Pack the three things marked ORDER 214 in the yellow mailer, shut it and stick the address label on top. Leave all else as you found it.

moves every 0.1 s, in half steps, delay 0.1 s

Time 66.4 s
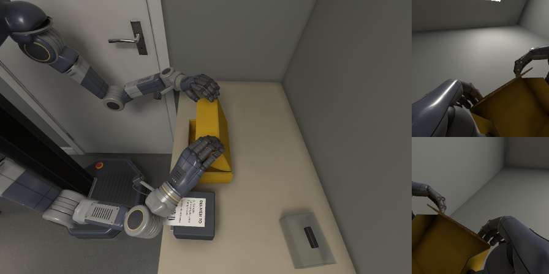C554 R507611317572532561513407533060t514510624i522585625m504586625r488584621l472586609e401649289 L507611366573533440486593534060t514490624i521416625m504415626r488416621l473414609e399651412

R462532500497498491500m500496500 L462532500502502490500m500504499
R467530501499498496500 L467530501503502494500t503499501
R476526501499498499500t502502500 L475526499m499504500
R484520501m500496499 L483520500i500502500
R493512501499500501500 L492512500m499504500
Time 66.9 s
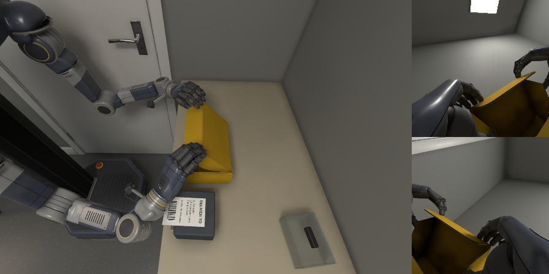C554 R498618317573526563505406534060t516509624i521582625m504585625r488584621l472586609e392654292 L497618366574527439495594535059t515491625i521418625m504415625r488416621l473414609e389655410

Rt502503501i500499500m500496500 Lt501499500i500502500m500502500r500502500l500502500
Lt500495499i500503500r500506500l500506500
Rm500496500 Lt500493499i500504500
Rt501503500i499500500 Lr500501500l500504500
Rm499495500 Lt501493500i500505500m500504500r500501500l500503500
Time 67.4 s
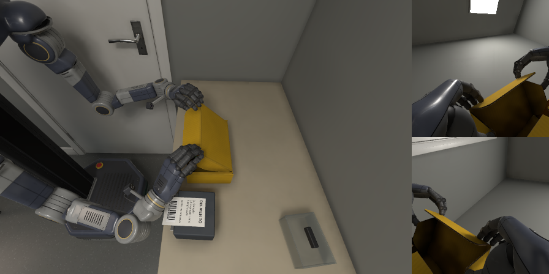C554 R497619317573527563505406534058t516510625i521581625m504584625r488584621l472586609e391654292 L496619366574527438495594535056t515489624i521420625m504416625r487419622l473419610e388656410

Ri500501500 Ll500503500
Rt501498500i500506500m499500500r500505500l500504500 L500500503t501496500r500501500
R500502500t501487500i501515500m500511500r500513500l500510497 L497492511501498501500t501500500i500501500m500501500r500499500l500498500
Rt501484500m500515500r500513500l500510497 L498484521503496506500t500505500i500495500m500498500r500496500l500493500
R500504500501500501500t501484499i500509500m500514500 L508480531505490514500t500508500i500491500m500495500r500493500l500491500
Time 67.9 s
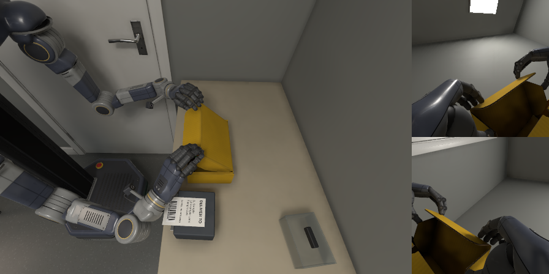C554 R497620317573527563505406535065t516507625i521588626m503587625r488589622l472592608e391654292 L496619367574528439494593535050t515485624i521422625m504418625r487419622l473422610e388656410

R499504499t499493499m500507500 L517476539508482523500t500509500i500492500l500490499
R499504496501502501500t499500500m501501500l500502499 L521476543511476526500t500505500i499495500m500497500
R500504497t499503500m501498500 L521474543511476526500i500499500e528488526
R500506497503500500500m501500500r500498500l500499501 L521474543509476527500e536484524
R502508496t499508501i500495501m500498500r500496500l500498501 L524476540511476529500i500501500
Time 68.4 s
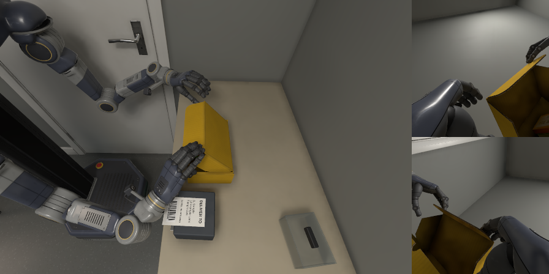C554 R497621316573527562506406534090t516494624i521599625m504600626r488598621l472597606e391654292 L501614377575547454470587539066t515494624i521412625m504413625r487412622l473410609e392654415

R502508496501500501500r500498500 L523480533511476529500
R502508496503502503500t500506501i500494501m500497500 L519480526509476527500
R502510496t500496499i500499500r500500501l500503499 L515482513509478527500
R502510496m499496500 L511484500508478529500
R502510496501500504500i499499500 L507486487506476530500
